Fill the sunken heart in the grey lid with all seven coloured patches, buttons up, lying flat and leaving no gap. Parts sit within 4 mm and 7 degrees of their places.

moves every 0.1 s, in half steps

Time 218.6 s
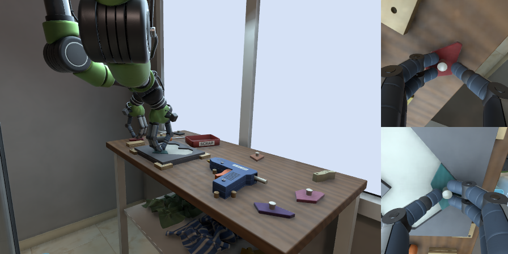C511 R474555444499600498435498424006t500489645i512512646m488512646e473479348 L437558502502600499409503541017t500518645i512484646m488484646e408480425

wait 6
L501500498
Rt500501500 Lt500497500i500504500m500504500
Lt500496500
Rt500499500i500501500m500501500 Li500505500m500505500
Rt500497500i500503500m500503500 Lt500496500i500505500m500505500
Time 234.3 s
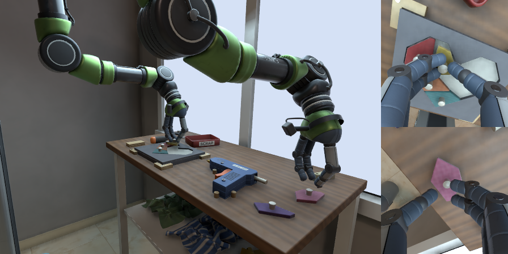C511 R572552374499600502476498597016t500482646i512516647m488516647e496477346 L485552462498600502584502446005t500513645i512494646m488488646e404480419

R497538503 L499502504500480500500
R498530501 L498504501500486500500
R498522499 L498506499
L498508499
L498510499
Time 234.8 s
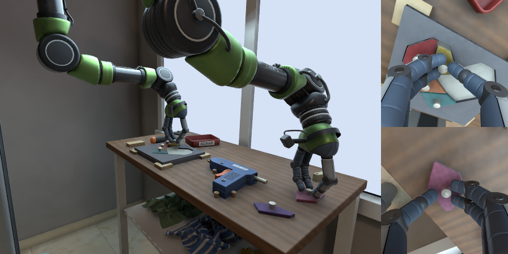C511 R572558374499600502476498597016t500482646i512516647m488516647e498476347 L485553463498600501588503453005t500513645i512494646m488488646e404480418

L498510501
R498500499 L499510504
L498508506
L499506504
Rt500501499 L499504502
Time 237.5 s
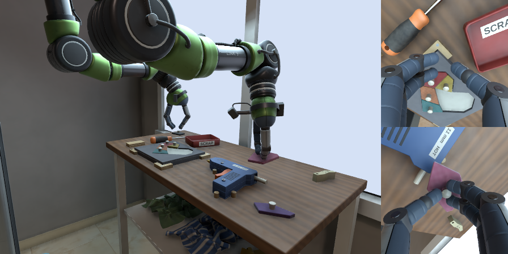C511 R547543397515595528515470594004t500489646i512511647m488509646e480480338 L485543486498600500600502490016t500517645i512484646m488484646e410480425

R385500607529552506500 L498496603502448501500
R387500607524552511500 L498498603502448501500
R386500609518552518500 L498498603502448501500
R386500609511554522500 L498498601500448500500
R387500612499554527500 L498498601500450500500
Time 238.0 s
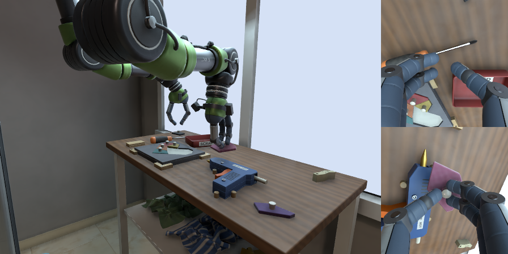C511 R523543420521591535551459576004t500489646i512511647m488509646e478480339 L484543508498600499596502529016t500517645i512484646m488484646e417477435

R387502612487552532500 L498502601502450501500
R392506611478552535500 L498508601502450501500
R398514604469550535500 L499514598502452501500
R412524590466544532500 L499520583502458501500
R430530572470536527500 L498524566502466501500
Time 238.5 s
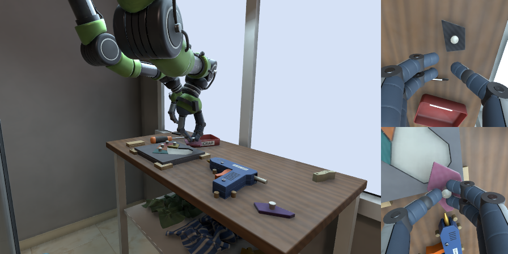C511 R500546442510599513582485555004t500489646i512511647m488509646e484475363 L484546530498600498579503561016t500517645i512484646m488484646e424472449

R452534547479524517500 L499524541502476501500
R470532525487514511500 L498520522
R485522508 L498512506502494501500
hold
hold
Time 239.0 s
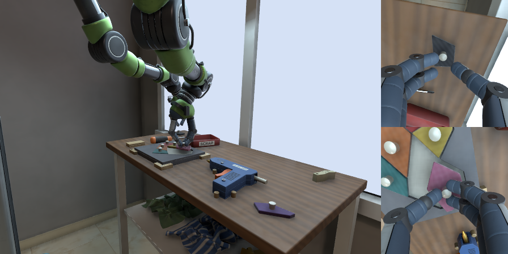C511 R493552448502600501589497546004t500489646i512511647m488509646e486469376 L484550536498600498572503569016t500517645i512484646m488484646e427469454

hold
hold
R501500498500502500500 L501514498
R502500499499504502500 L501528496
R501502498 L501536496
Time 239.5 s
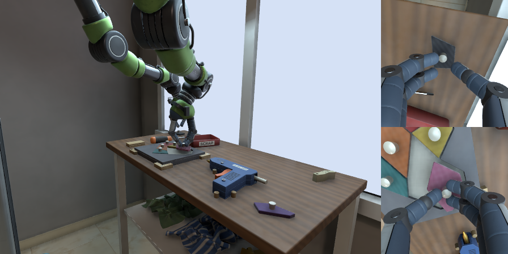C511 R494552448502600501589498545004t500489646i512511647m488509646e486469376 L484552536498600498572503569016t500517645i512484646m488484646e427469455

R501504498 L501536496
R499508498 L501528498
R501510498 L499522496
R502510499
R506510500
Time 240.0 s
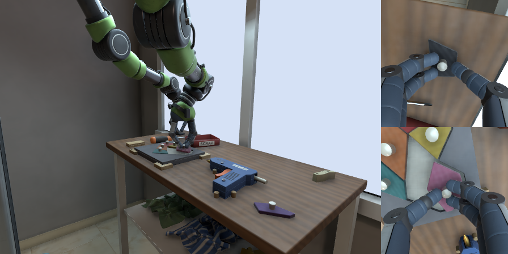C511 R494554448501600501589498545004t500489646i512511647m488509646e487468377 L484558536498600498572503569016t500517645i512484646m488484646e429467457

R509508498
R509506498
L499498498
R501500498501502498500
hold
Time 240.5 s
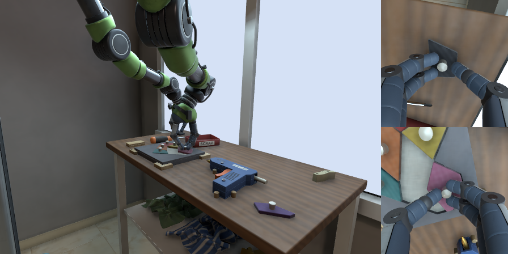C511 R495555449502600501590498544004t500488646i512511647m488509646e488467378 L484559536498600498572503569016t500517645i512484646m488484646e429467458

hold
R501500498
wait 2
Ri500497499m500499500 Lt500496500i500503500m500503500
Rt500501500i500499500 Lm500504500
Rt500499500i500501500m500501500 Lt500495500i500504500m500504500
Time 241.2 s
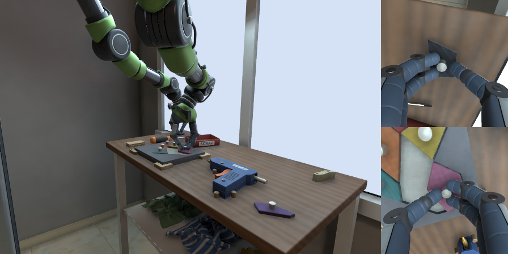C511 R495555449502600501590498544004t500488646i512511647m488509647e487468378 L484559536498600498572503569012t500515645i512486646m488486646e429467458

Rt500498500i500502500m500502500 Lt500495500i500504500m500504500
Rt500496500i500504500m500504500 Lt500501500i500499500m500504500
Rt500495500i500505500m500505500 Lm500504500
Rt500494500m500506500 Lt500498499i500501500m500501500
Rm500504500 Lt500495499i500503500m500501499
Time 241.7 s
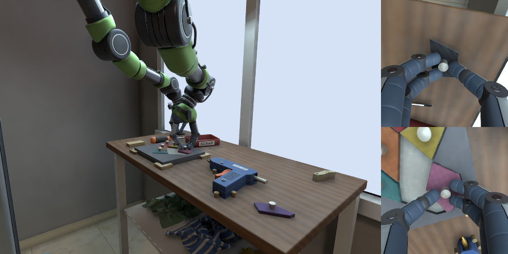C511 R495555449502600501590498544013t500484645i512516647m488514647e487467378 L484559536498600498572503569008t500514645i512486646m488490647e429467458

Rt500496500
hold
R499496496 L499494496i500503499
R502482492500502500500 L500482494
R507464483500506500500t500500501 L499466487500502500500
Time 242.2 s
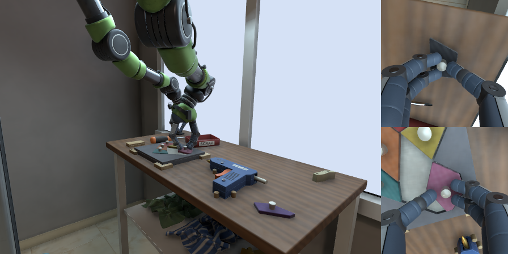C511 R495554448502600501590498544018t500481645i512517647m488516647e487468378 L484558535498600498572503569005t500511645i512487647m488490646e429468457

R520446460502518501500t500502500i500500499 L500448469500508500500
R534440431502532501500t500502500 L499436444500514500500
R552448398499546502500 L497434414501522498500
R563464372499558502500 L496440389500528500500
R571480358500566500500 L497458372500532500500
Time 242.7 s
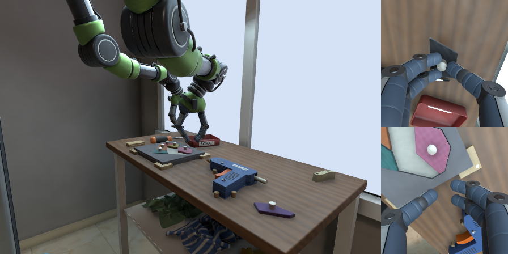C511 R504544434501600501598498521016t500482645i512516646m488516647e485476359 L484546523498600499580502561005t500511645i512487647m488490646e421475443

R574492355500568500500 L497474364500536500500
R574496355498570499500 L497488362498536499500
R574500355498568499500 L495494362498536499500
R574500355498568499500 L497498362498536499500
R574500355498568499500 L495500362500536500500
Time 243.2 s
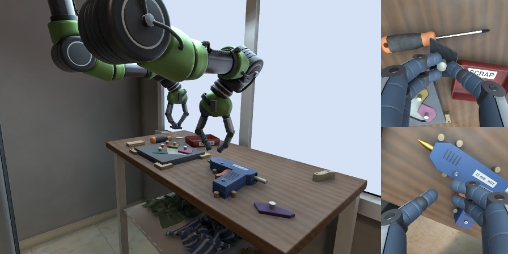C511 R520543404501600500596499471016t500482645i512517646m488516647e477480336 L484543494498600500593502538005t500511645i512487647m488490646e410480425

R574500355499570498500 L496500360500536500500
R574500357499570498500 L496502360498536499500
R573504359497568497500 L497508364498536499500
R572510362497566497500 L497518370498534499500
R563520379497558497500 L496528389498530499500
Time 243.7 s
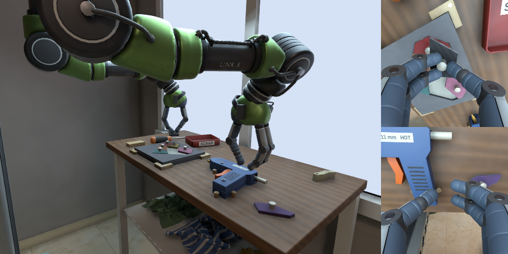C511 R537544374501600499569499428016t500482645i512517646m488516647e468480331 L484544465498600500599502512005t500511645i512487647m488490646e397480414

R551528400499548498500 L496534412498524499500
R536532431499532498500 L498536441498516499500
R522532458498520499500 L497532466
R510522480 L498522485500504500500
hold
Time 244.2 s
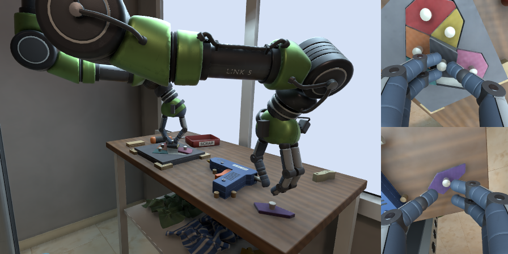C511 R545550360501600498550498413016t500482645i512517646m488516647e469480332 L484551452498600500600502500005t500511645i512487647m488490646e393479412

R499502496
hold
hold
hold
R498514501 L498502499500492500500
R498528501 L501504498499486502500t500497499i500504498
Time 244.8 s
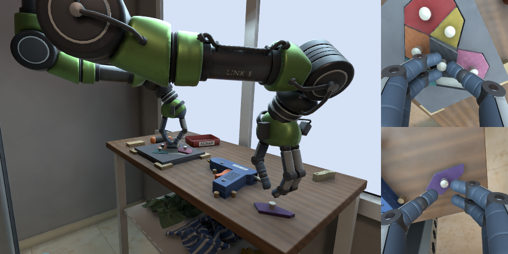C511 R545550359501600498550498413016t500482645i512517646m488516647e469480332 L484552452498600500600502501005t500511645i512487647m488490646e393479412

R498538501
R498536501 L501504498
R498530499 L498508499502498501500
R498520499 L496512499
R498512499 L496512501
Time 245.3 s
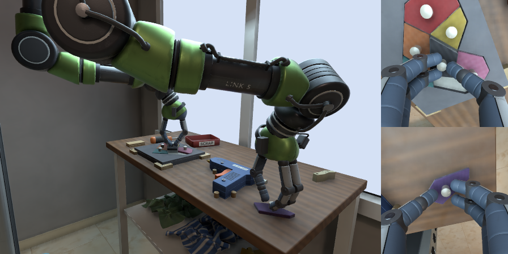C511 R545558359501600498550498413016t500482645i512517646m488516647e470480333 L484553452496600500600503506005t500511645i512488646m488490646e393479413

L496510501
L497508503
L498506501500502500500
L498504501
hold
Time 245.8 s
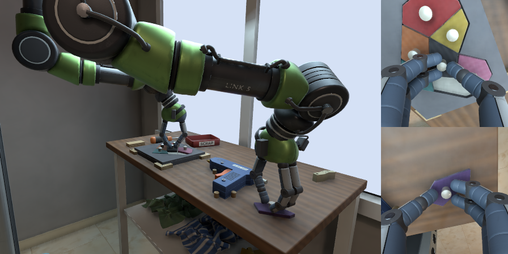C511 R545558360501600498550498413016t500482645i512517646m488516647e471480333 L484555453497600500600503506005t500511645i512488646m488490646e394479413

hold
hold
hold
Rt500504500i500497500m500496500 Lt500498499i500503499
Rt500505500i500496500m500495500 Lt500499500i500501500
Rt500505500m500495500 Lt500501500i500499500m500499500
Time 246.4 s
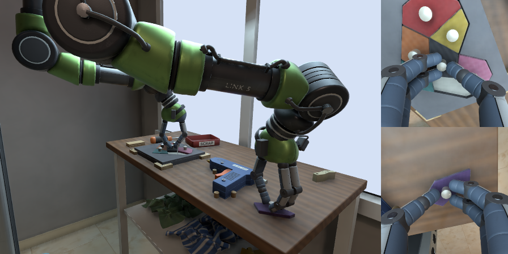C511 R545558360501600498550498413010t500486645i512514646m488513647e471480333 L484555453497600501600503506005t500511645i512487646m488490646e393479413

Rt500505500i500496500m500495500 Lt500502500i500498500m500497500
Rt500505500i500496500m500495500 Lt500504500i500496500m500496500
Rt500500499i500496500m500499500 Lt500504500m500496500
Rt500502499i500499500m500498499 Li500498500
Rt500504498i500499499m500497498 Lt500503501i500501500m500499500
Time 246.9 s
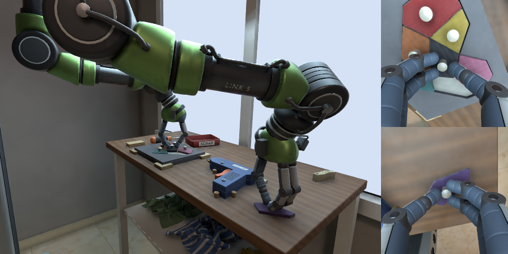C511 R545558360501600498550498413005t500488645i512511647m488510647e471480333 L484555453497600501600503506013t500514645i512484646m488486646e393479413

R498496499 L498498499
R497482503 L498492499t500503501i500501500
R491464510i500498499 L498482499t500502500
R477444531501498498500t500503499 L495468503501498498500t500502500
R459434555500496500500 L492456506501496498500i500499500m500499500
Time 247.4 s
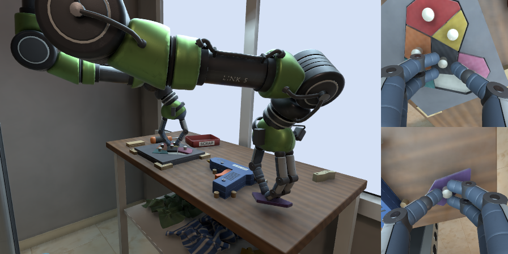C511 R543552363501600498550498414004t500489645i512512646m488510646e468480332 L484552453497600501600503506015t500517645i512485646m488486646e393479412

R440436587500494500500 L485446515501494498500
R425446610500492500500 L479442521498490499500
R415464624500490500500 L472446532498486499500m500499501
R411478631502490501500 L466454538501484498500
R410490635502492501500 L462468545501480498500
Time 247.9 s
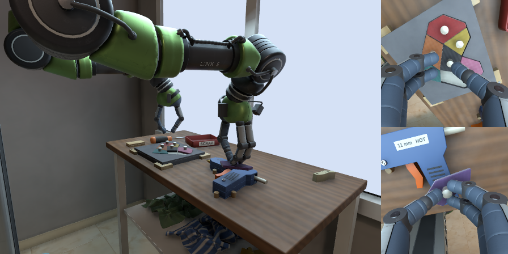C511 R526543386502600497556496417004t500489645i512512646m488510646e463479327 L479541459498600500599502515017t500518645i512484646m488484647e390479410

R410496635502492501500 L457480548501478498500
R409500637502492501500 L456490552501478498500
R408500636502490501500 L454496552501478498500
R408500636504490501500 L460498547501480498500
R408500636504490501500 L466500538501484498500
